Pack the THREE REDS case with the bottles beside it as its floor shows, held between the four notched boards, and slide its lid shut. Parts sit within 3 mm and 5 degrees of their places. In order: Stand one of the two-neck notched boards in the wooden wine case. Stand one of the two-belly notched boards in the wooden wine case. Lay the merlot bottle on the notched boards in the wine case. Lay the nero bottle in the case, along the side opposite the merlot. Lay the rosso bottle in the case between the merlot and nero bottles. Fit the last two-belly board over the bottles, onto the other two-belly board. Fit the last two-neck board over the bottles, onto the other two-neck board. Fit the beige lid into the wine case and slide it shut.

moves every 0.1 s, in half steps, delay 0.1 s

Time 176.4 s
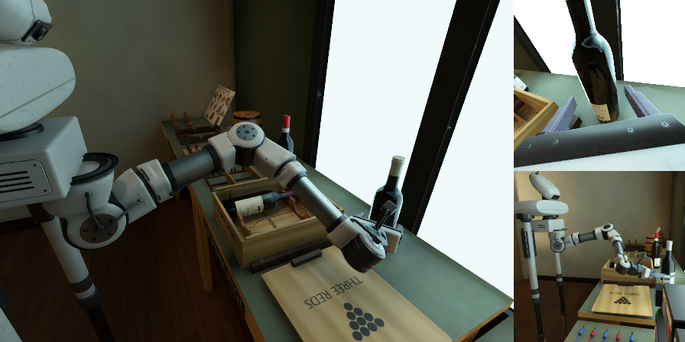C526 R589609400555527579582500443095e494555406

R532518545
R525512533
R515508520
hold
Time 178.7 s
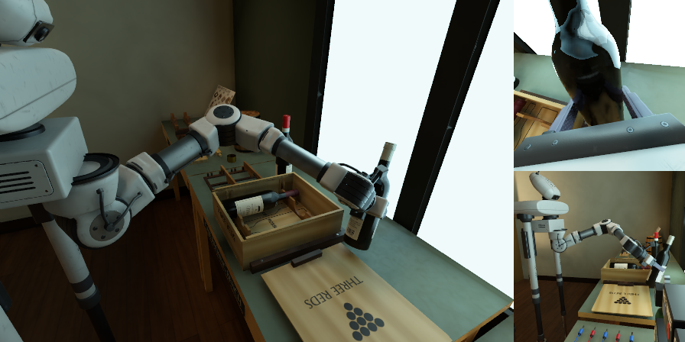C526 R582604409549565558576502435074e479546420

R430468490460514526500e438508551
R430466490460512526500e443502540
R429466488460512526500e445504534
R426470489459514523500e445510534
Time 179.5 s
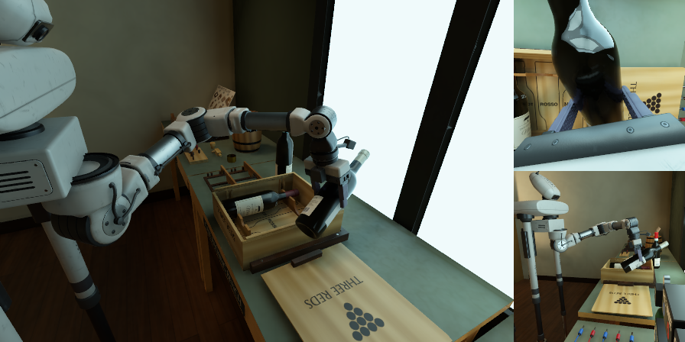C526 R553596406524597503563487423074e456551437

R409490503457524518500e439536529
R407498511457526513500e437550529
R406506515457528512500e436562526
R410514521459528508500e440570521
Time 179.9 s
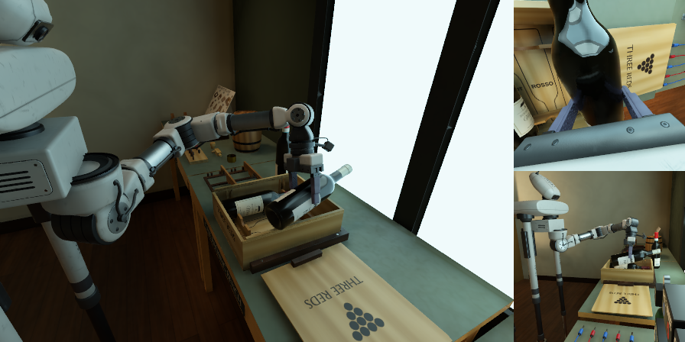C526 R535596406509595471553471420074e444559443

R418516522463528503500e442570516
R435518519471522500500e454556510
R457516513480516500500e472536505
R477510507488508501500
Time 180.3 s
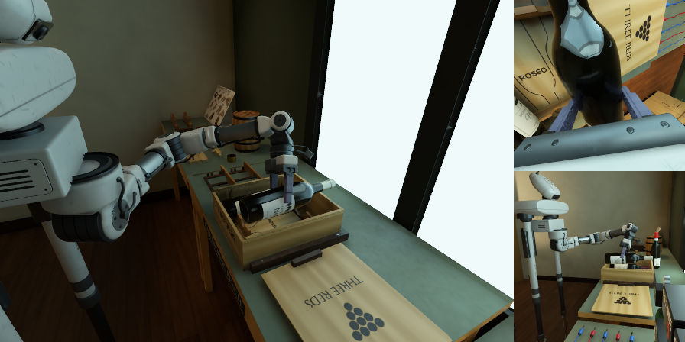C526 R518602411498585447538452421074e432573446

R489500504
hold
R498492499498500499500
hold
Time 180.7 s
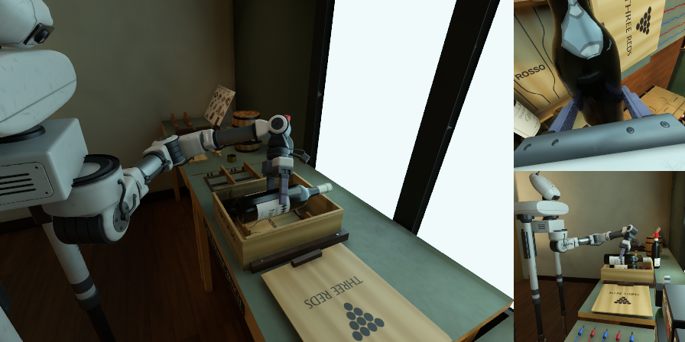C526 R516603411496583445536450422074e430575447

R499502502
R499518502
R499538502497500501500
R499552502
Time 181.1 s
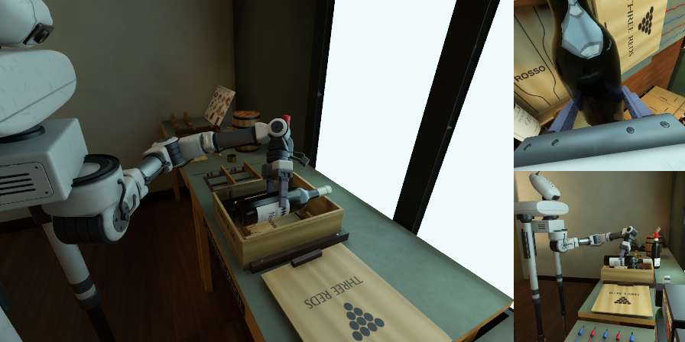C526 R516607411496583444536449422074e430577447

R499560502497502501500
R500558500
R501552498497500501500
R499540497
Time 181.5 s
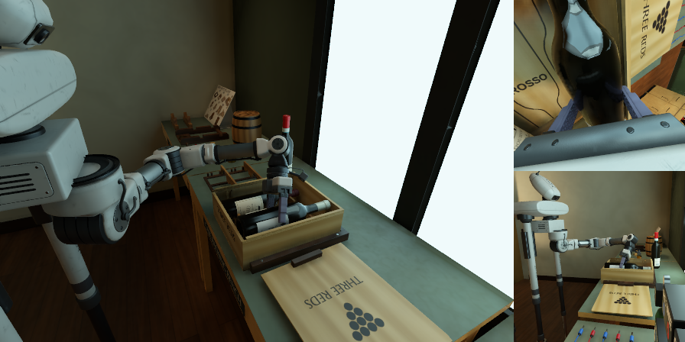C526 R516619411495582444535449422074e429584446

R499530497
R500520500
R499518502
R499516502
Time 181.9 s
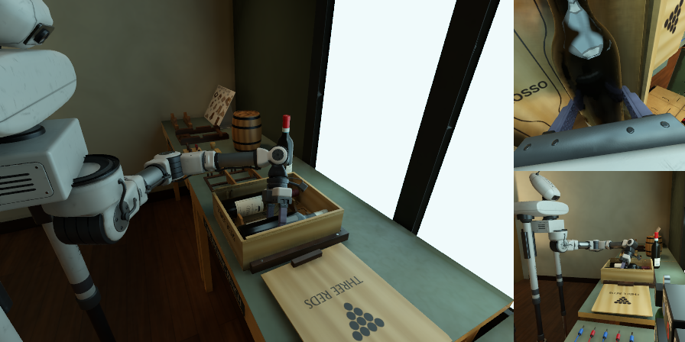C526 R516628411495582443536448422074e429588446

R499510502
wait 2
R498502499500500500510
R498502499500500500508
hold
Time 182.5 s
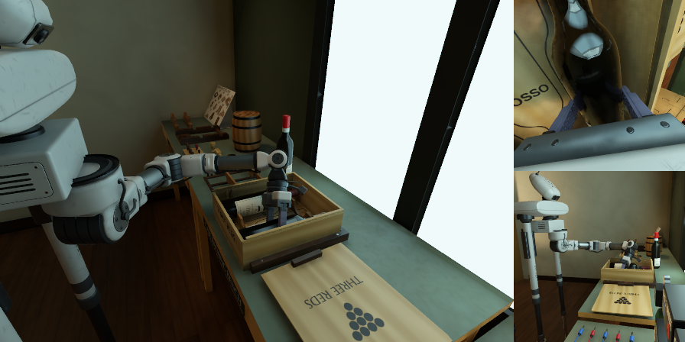C526 R516631411495582443536448422074e429590445

hold
hold
hold
R498492504
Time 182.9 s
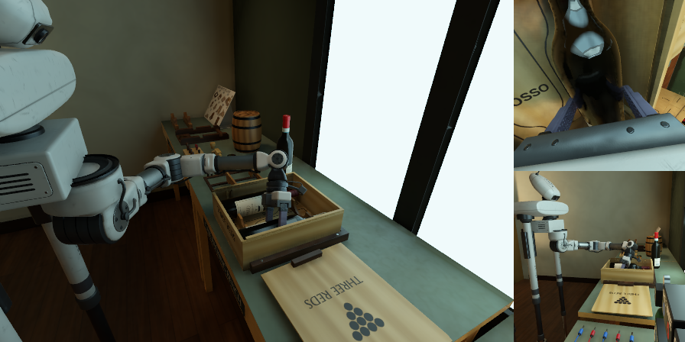C526 R516631411495582443536448423082e428590445

R495480511
R491466520
R489456524
R486442531
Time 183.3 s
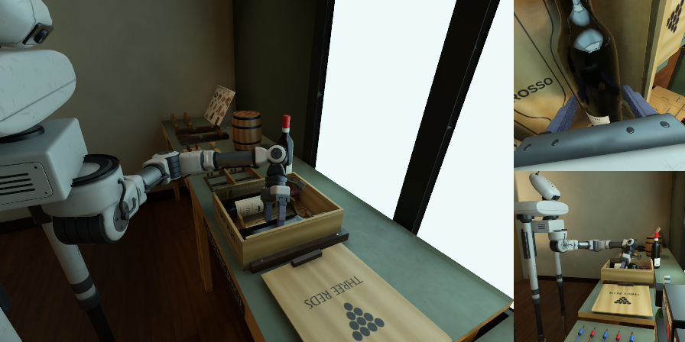C526 R514626413495582443536448423082e428588446

R482428540
R479416547e482438505
R475410550e484422506
R482422564506500492500e479434502
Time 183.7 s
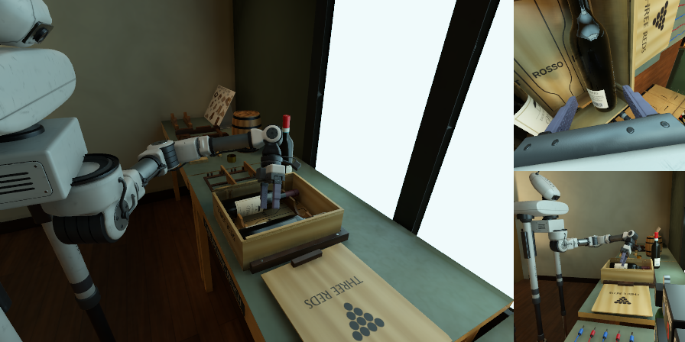C526 R511613421495582443536448423082e425580447

R492450586515498476500
R502476604523496464500
R508490613526496457500
R512502615529496454500
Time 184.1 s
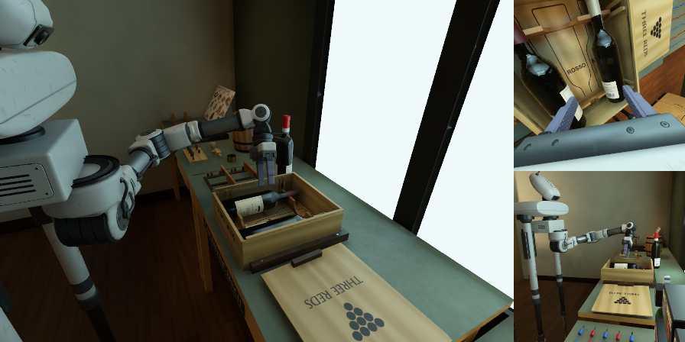C526 R509601440512587453528452417082e418571447

R513508618528496453500
R513508618528496453500
R511510617527496455500
R512512615527496455500
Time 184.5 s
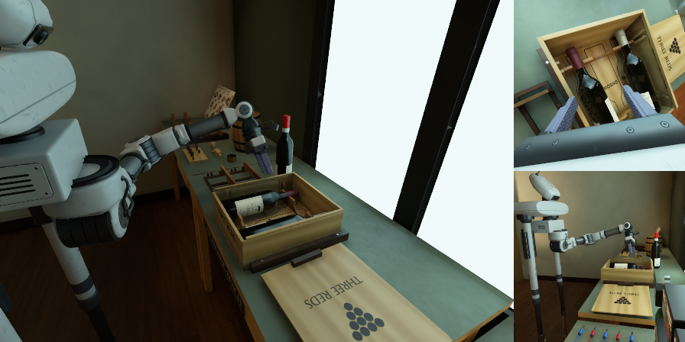C526 R512602465542586471516462409082e409576446

R512512615527496455500
R510510614527496455500
R507510615527496455500
R506508614527496455500
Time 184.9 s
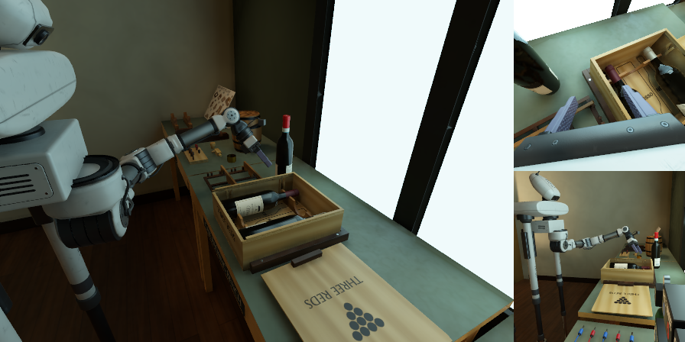C526 R513604488567573487508476403082e404586445

R506506614527496455500
R506504608526494457500
R507502597524494461500
R505502577521494468500
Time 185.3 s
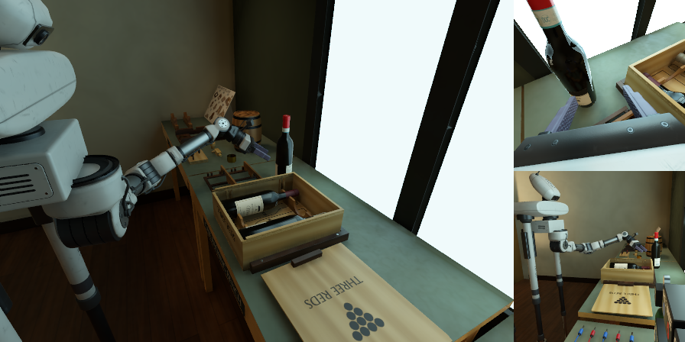C526 R514605511586551501506492400082e407597443

R509504552514496478500
R511504529508496486500
R508502512
hold
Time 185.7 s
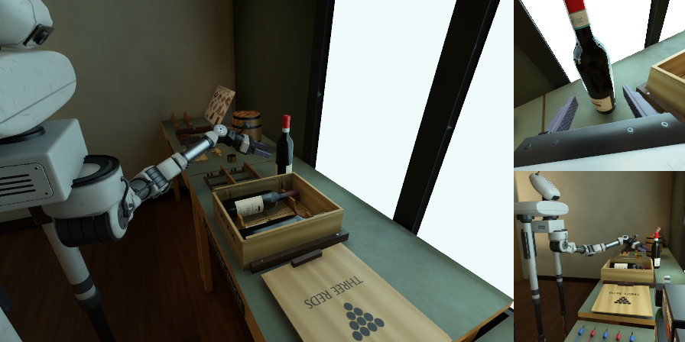C526 R515606521592538508508501400082e412602442

hold
R501500498
hold
R503502499500500500516
R515506500
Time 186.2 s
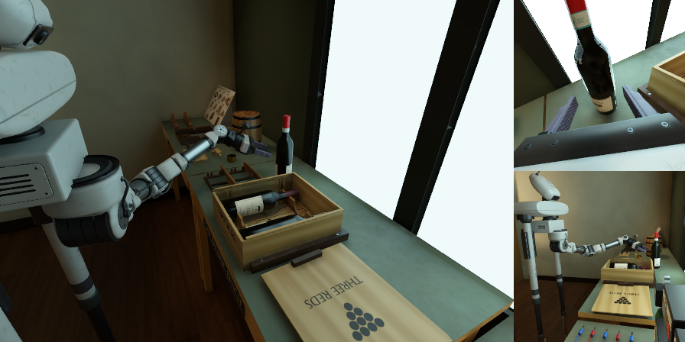C526 R515606521592538508509501400082e412602442

R530512501
R547520503
R557524506
R564526505
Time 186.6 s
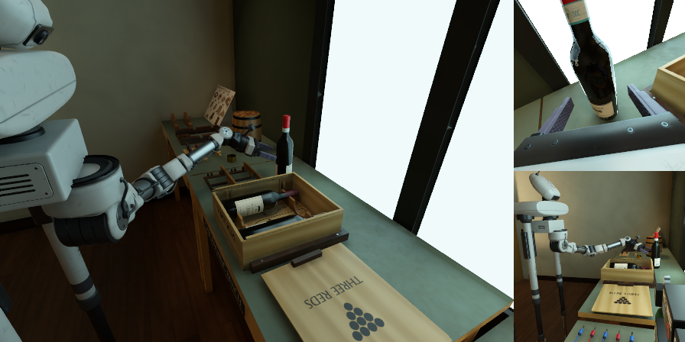C526 R520609522592538508508501400098e417602443

R559526505
R547522503
R531514503
R517506501
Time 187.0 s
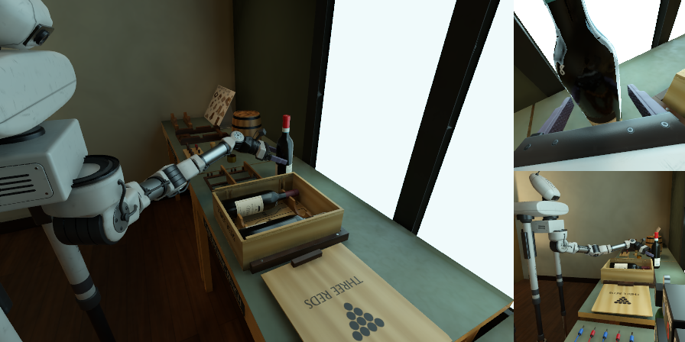C526 R532614522592538508508501400098e428600443

R506502501
hold
hold
R498500499500500500460
R498500499499500502460
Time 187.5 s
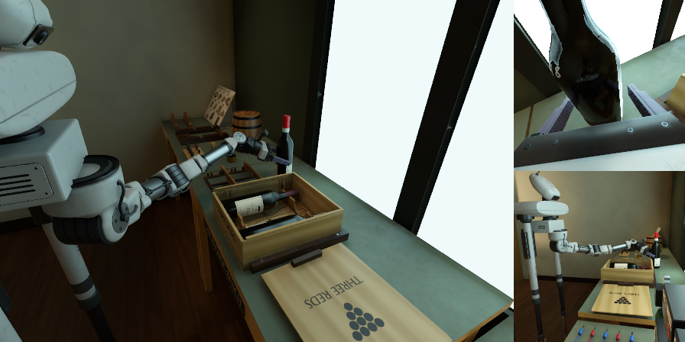C526 R534615523592538508508501400098e430600443

R500500500499500502460
R500500500500500500460
R500500500500500500460
R501500498500500500490
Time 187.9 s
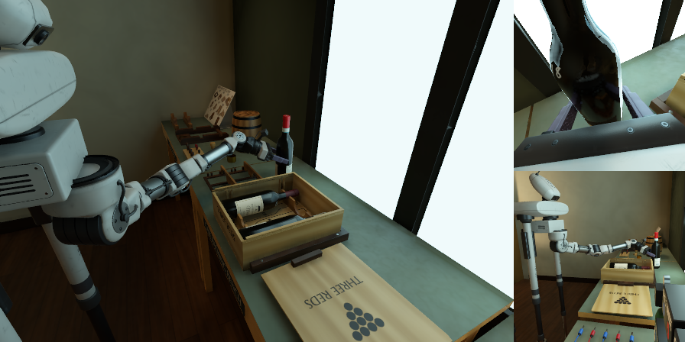C526 R534614523592538508509501400074e430600443

R501498498500500500490
R500486496504502502490
R500472491510504502500
R496462479523510508500
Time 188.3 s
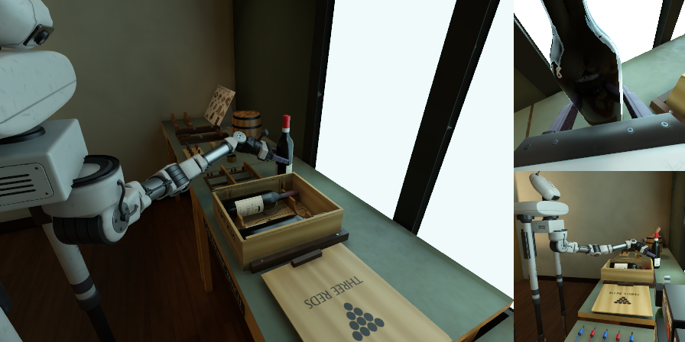C526 R534614523592539508509501400074e430600443

R493456466535514509500
R488458458543518513500
R490468454544520513500
R491470452545522516500
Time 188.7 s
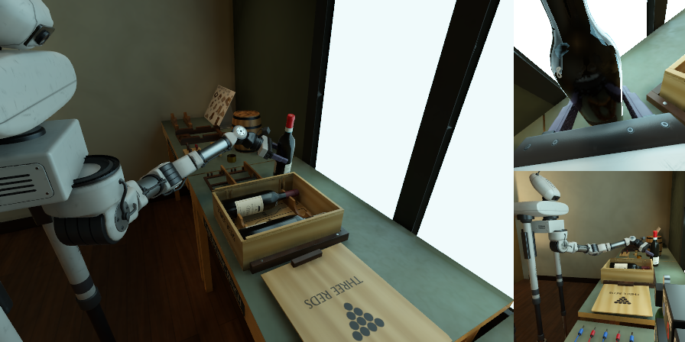C526 R533609517589545509498523403074e423598444

R492474450545524518500
R489474451545526518500
R489476451543526517500
R489478451543526517500
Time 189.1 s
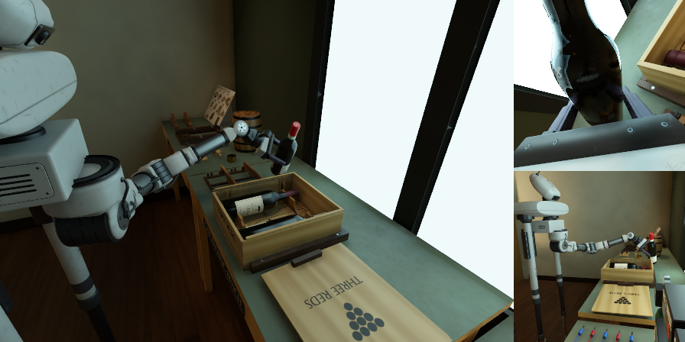C526 R532605508584553511480549415074e415596444

R492478450542528519500
R491480448540530518500
R491480448540530518500
R491482448537532519500
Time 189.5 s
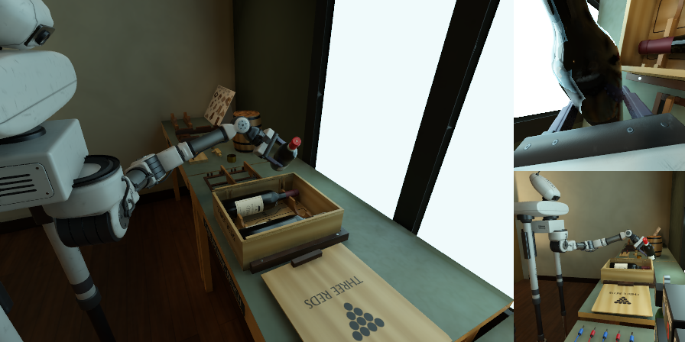C526 R531602497577562513454568443074e410591445

R491480448537532521500
R491482448537534521500
R490484445537534521500
R491486443535536520500
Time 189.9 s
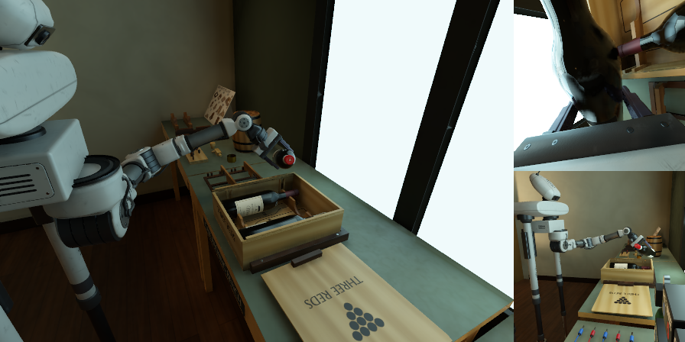C526 R529600486570570514433571476074e407585446

R492486444533536519500
R492486446532536521500
R492488446530538520500
R492490444530540520500
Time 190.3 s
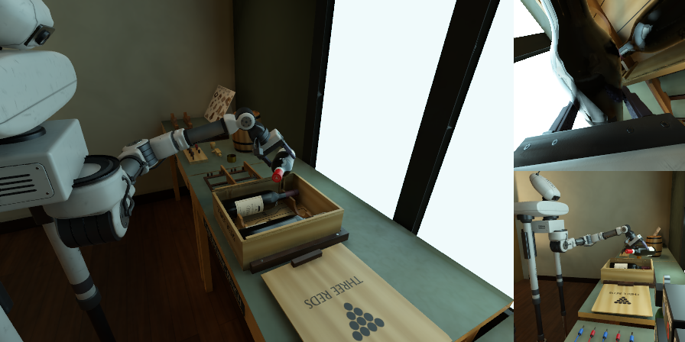C526 R528599476563576515422563507074e407578446

R492492444530540522500
R493492442528540521500
R493494442528540521500
R493496442525540522500
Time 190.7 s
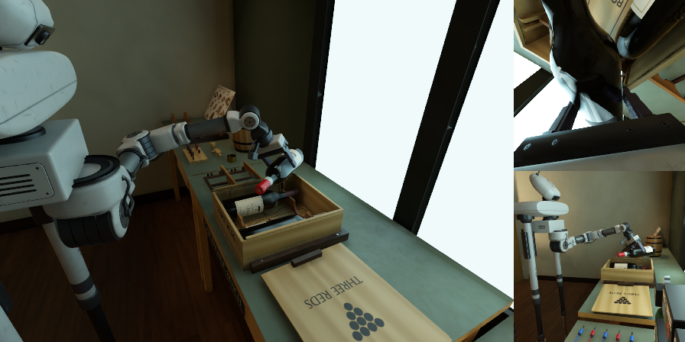C526 R527599463553584515422541546074e408571446

R492498444525542522500
R492498444523542521500
R492500444521542521500
R494502449520540520500
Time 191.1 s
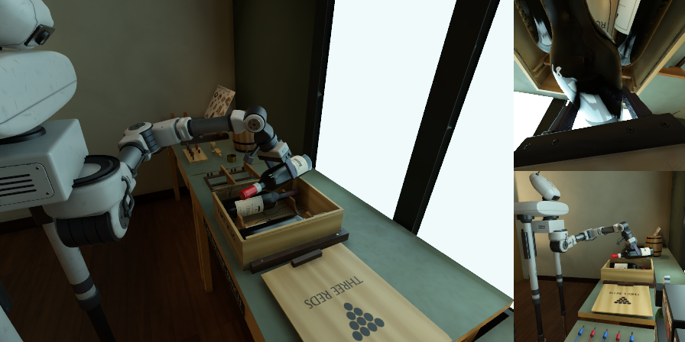C526 R526600453544588516433521571074e411564446

R496504456516536518500
R496504465512526512500
R496504479507516508500
R496498489503508503500
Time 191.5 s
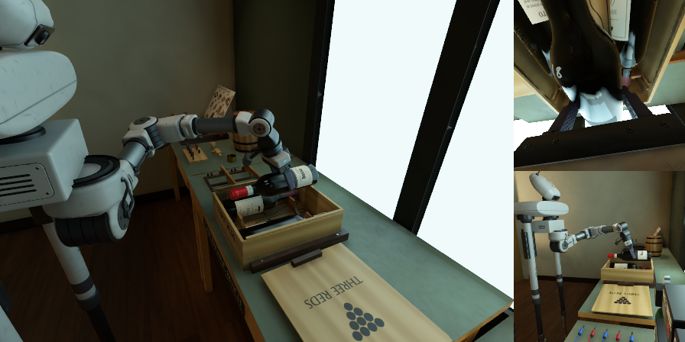C526 R525602442535592516455502589074e416560446

hold
R498490499501500498500
hold
R498494499
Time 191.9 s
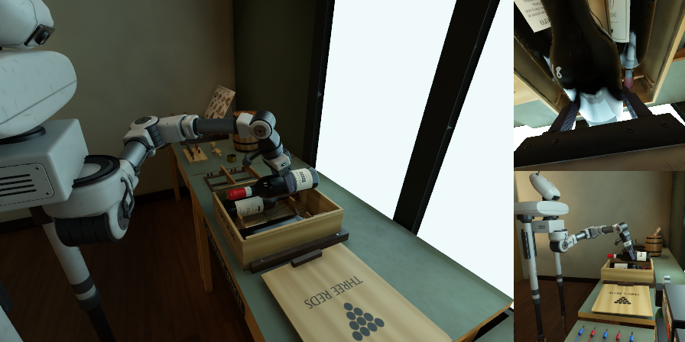C526 R525603441534593516458500591074e416560446

R499508497
R499526497
R500546500
R500556500501500498500
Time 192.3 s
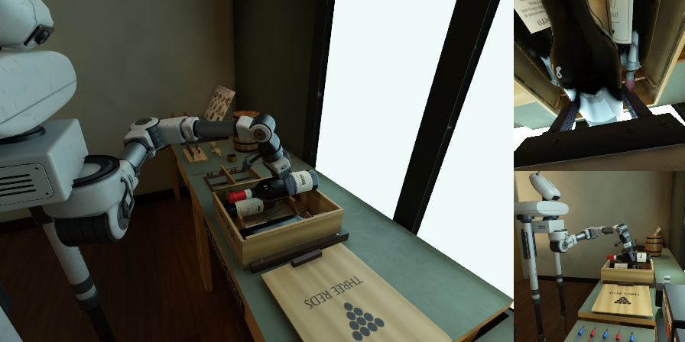C526 R525607440534593516458499591074e416562446

R498560499
R497554497e497536503
R498544499
R499532497
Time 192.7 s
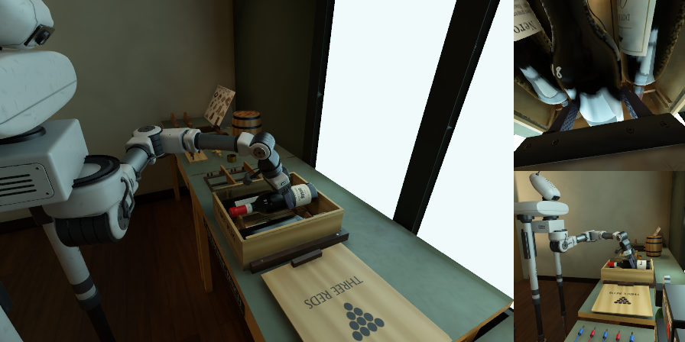C526 R525621441535592517458499591074e416569447

R498522499
R496518498
R498516499
R498512499
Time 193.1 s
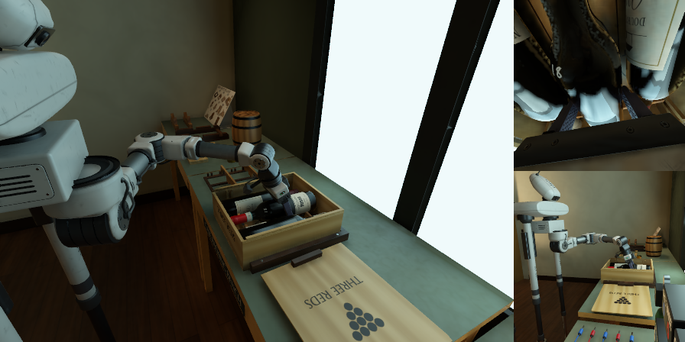C526 R525628441535592517458499591074e416573447

R498502499
hold
R498494499
hold
R498500499500498500510
R498500499500498500506
hold
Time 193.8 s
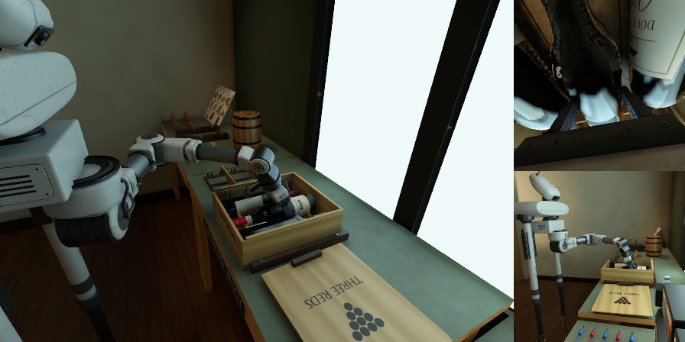C526 R526631441535592517458499591074e416574447

hold
hold
hold
R500502500
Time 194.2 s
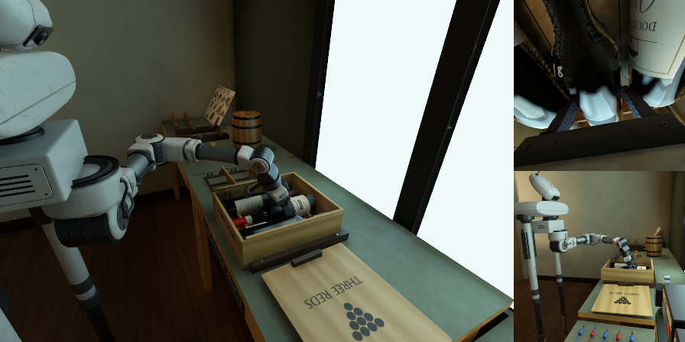C526 R525630441535592517458499591080e416574447

R500488500
R500468500
R500448500
R500436500
R498422505499498502500
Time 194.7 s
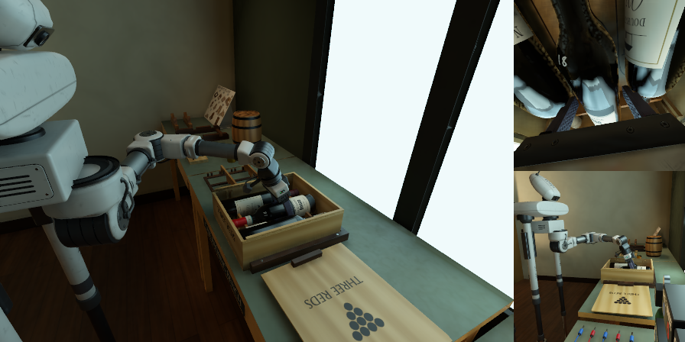C526 R525624441535592517458499591080e416571447

R489412515497490501500
R467426544490472502500
R443454573483454503500e460486495
R431478590481444503500
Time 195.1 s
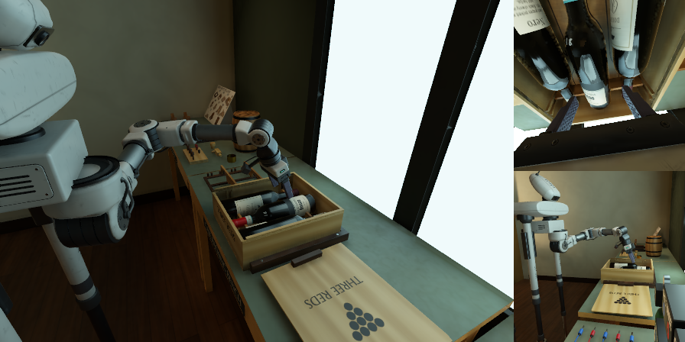C526 R522608444533593517450501587080e414562446

R428492591479442502500
R428502592479442502500
R428510592479440504500
R428518591480440504500
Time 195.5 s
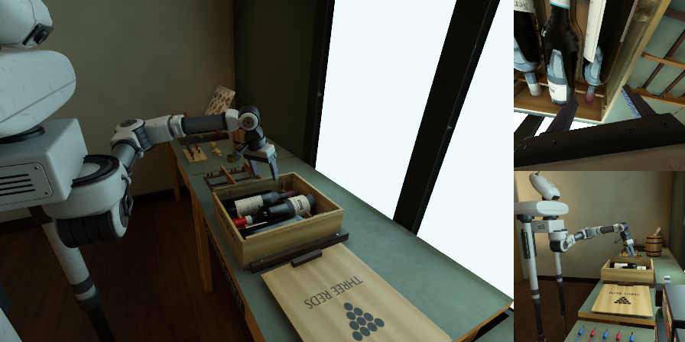C526 R508606463525596515420512559080e404563445

R427526588480442504500
R429532584481442507500
R429538584482442510500
R432542583484440510500
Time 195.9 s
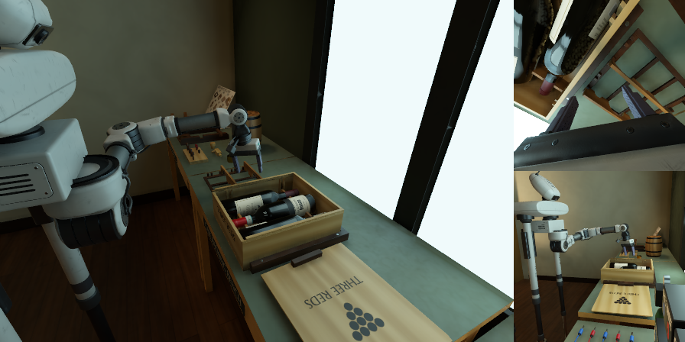C526 R494610479518598510404515524080e399564444

R431546581486440511500
R437546572490446513500
R445542563492452514500
R460534545495464511500
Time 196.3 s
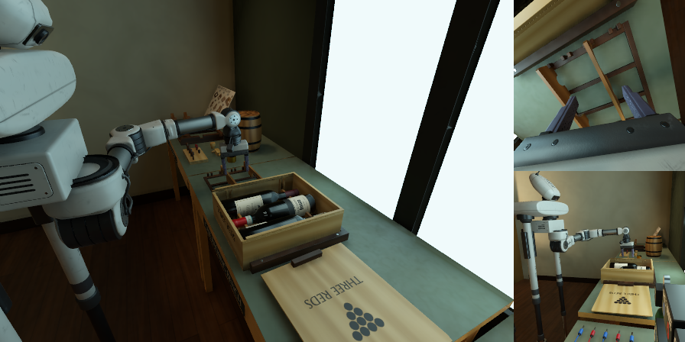C526 R478620498506600503403506476080e401567445

R476526529499478508500
R490514513500490504500
R496504505
hold
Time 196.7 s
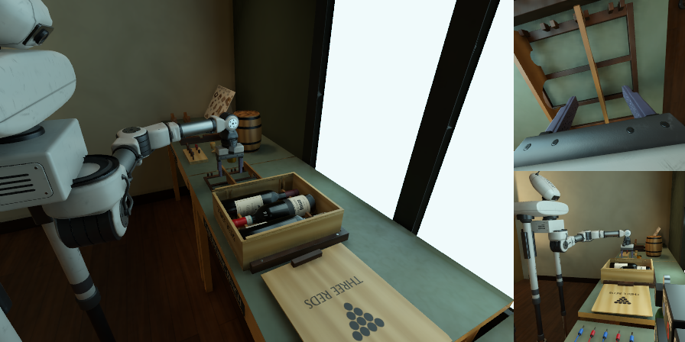C526 R472625505499600501409500458080e404568445

hold
R502516501500502500460
R502532501500502500460
R501540498500500500460
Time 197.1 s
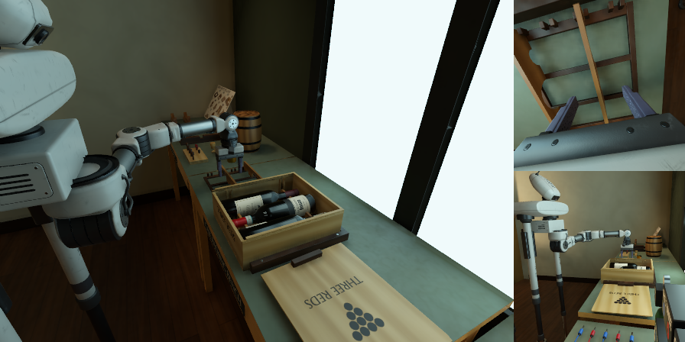C526 R472626505499600501409500458080e404569445

R501534498501500498500
R500520500
R500508500500500500466
R500500500
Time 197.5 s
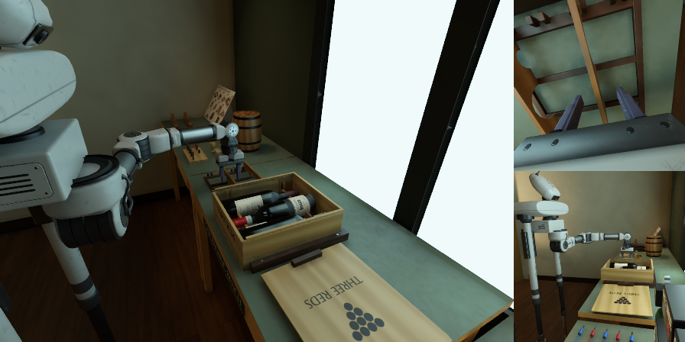C526 R472633505500600501409500459053e404572445

hold
hold
hold
hold
